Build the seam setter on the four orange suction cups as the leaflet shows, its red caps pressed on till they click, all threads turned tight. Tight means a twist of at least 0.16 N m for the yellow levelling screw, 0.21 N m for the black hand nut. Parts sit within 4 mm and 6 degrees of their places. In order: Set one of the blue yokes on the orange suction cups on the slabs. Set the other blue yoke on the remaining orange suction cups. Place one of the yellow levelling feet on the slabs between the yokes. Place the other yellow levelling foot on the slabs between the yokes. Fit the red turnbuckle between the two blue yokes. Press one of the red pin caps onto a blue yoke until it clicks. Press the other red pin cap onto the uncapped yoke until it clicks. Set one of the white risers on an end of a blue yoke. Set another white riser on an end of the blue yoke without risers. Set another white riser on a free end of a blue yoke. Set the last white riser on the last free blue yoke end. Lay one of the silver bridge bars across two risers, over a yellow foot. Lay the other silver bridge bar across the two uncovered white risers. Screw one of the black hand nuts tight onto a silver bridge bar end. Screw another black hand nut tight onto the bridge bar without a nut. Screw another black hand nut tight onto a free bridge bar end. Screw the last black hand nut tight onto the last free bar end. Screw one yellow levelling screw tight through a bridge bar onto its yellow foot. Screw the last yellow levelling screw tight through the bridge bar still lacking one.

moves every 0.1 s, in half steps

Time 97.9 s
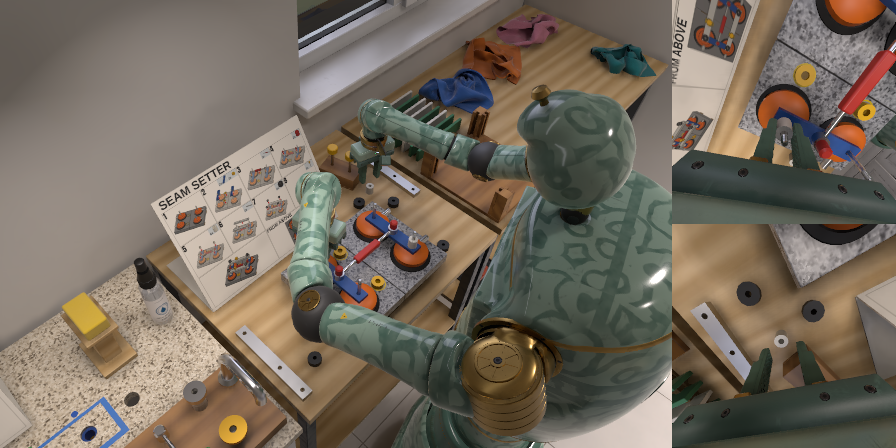C550 R527769515499600501414499448035e593722484 L495757438500600499588500452021e496698365

L502514500502500502511
hold
L500500498500500500500
hold
hold
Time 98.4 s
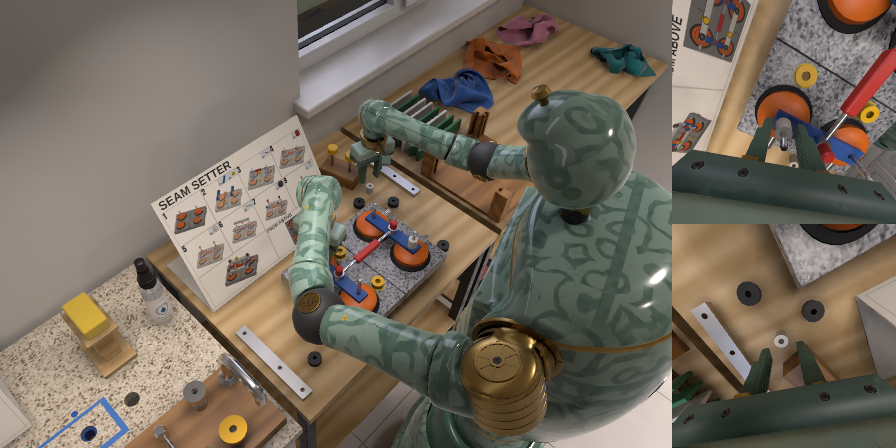C550 R527769515499600501414499448035e593722484 L495758438500600500588500452032e497699365

L500500500
hold
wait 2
R506514497 L502478500
R508530497 L502454496
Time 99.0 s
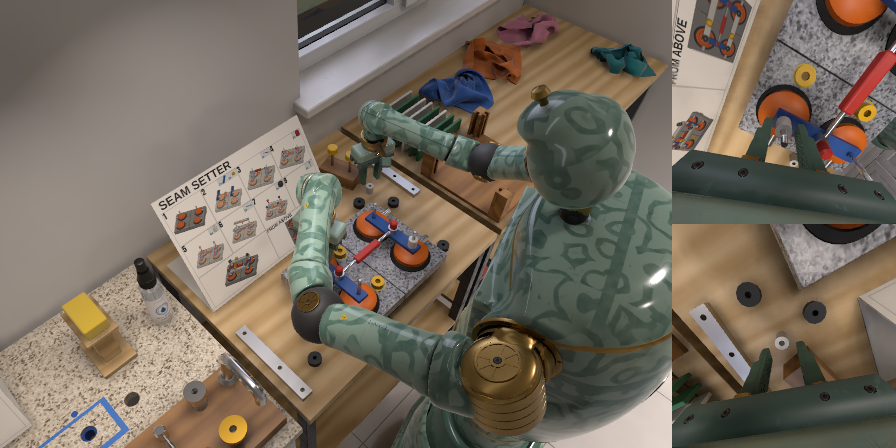C550 R528771515499600501414499448035e594723483 L495755438500600500588500452032e496698365

R508542499 L499432486500502500500
R504546500 L497426470500506500500
R502534498 L495462442500512500500
R500518498500500500482 L492506416500518500503
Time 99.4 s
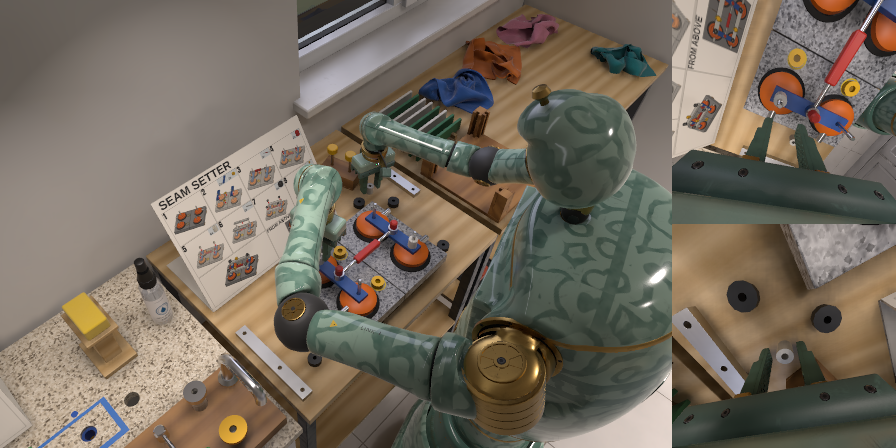C550 R529780515499600500414499448035e594725482 L494745429499600501584501446032e490692358

R500506498 L491534406500520498500
L491544408500518498500
L494552412500516500500
L494558418498516500500
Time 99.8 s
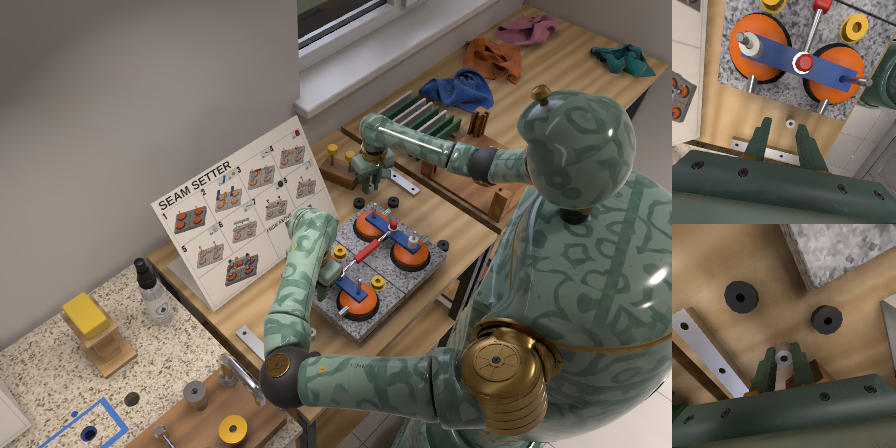C550 R529780515499600500414499448021e594725482 L492755410499600502576502435035e486699338

L494566434498514500500e512548437
L496570456500510500500
L500562476
L501544490
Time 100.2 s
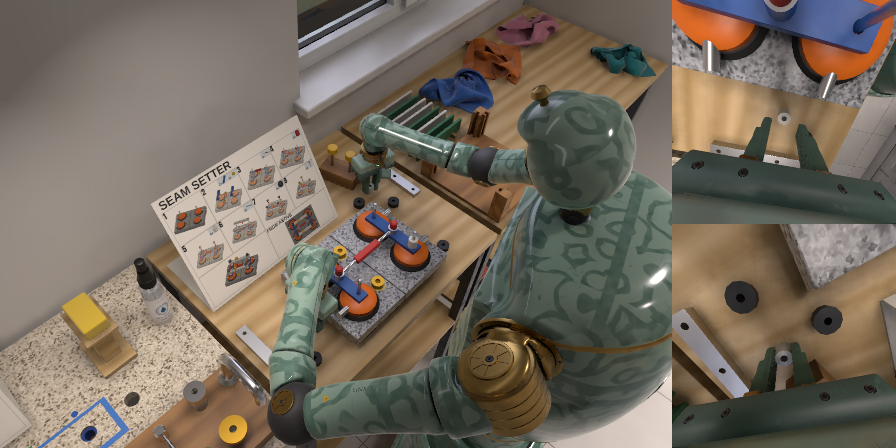C550 R529780515499600500414499448021e594725482 L491769401499600501572501431035e489709328

L500522496
L500506498
hold
hold
hold
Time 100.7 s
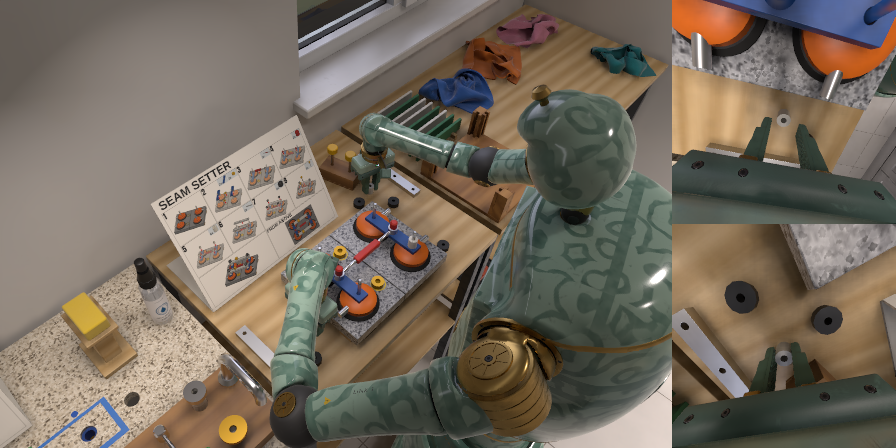C550 R529780515499600500414499448021e594725482 L491770401499600501572501431035e489710327

R500476500
R500450498
R501424488
R500408476
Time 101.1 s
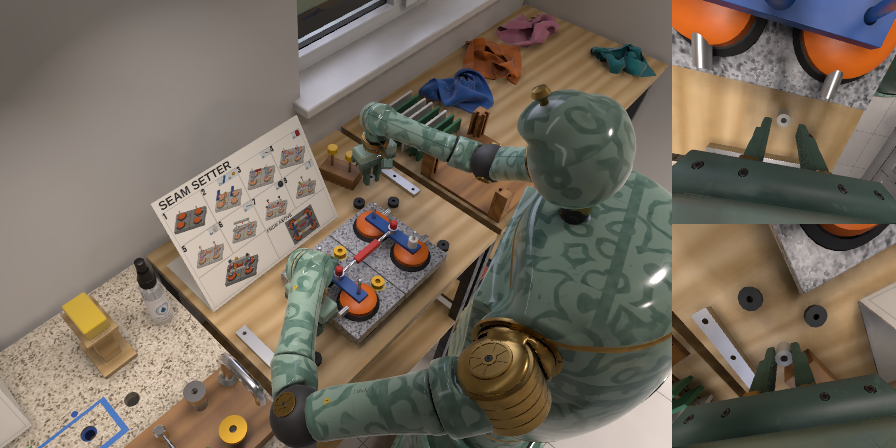C550 R529768513499600501414499449021e595724483 L491770401499600501572501431035e489710327

R500412454
R498422432
R498436416e513470529
R499444408e512452543
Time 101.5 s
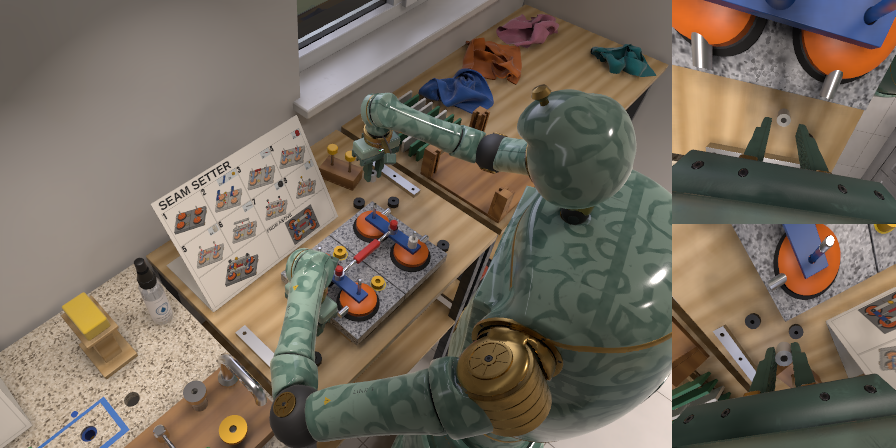C550 R528752498498600502414500448021e597719488 L491770401499600501572501431035e489710327

R501450405e502452538
R501450403e488458525
R501450403e478460518
R500458412498500498500e473456517
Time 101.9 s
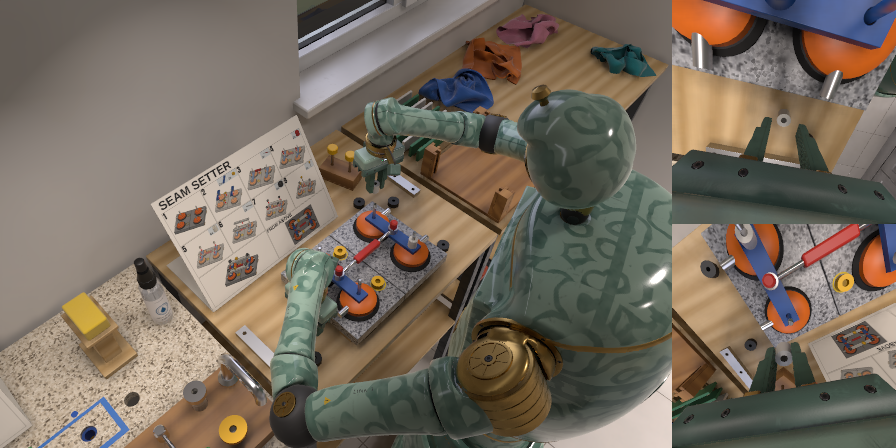C550 R527741478498600502414499448021e596710494 L491770401499600501572501431035e489710327

R500486438e481470510
R501510466
R501514486
hold
